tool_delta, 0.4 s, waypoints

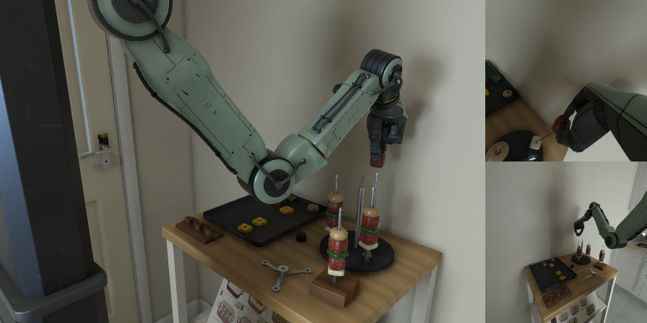R 349 316 994, 0 100 0, 57 0 82, 14, tips 20 34 148, 21 80 150, 8 54 76, -14 52 68. Base. Camera 584, 0 32 95, 100 1 0

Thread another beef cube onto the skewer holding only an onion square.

R496501505499499500486t501509498i501490498m500499501r500500500 B500500500
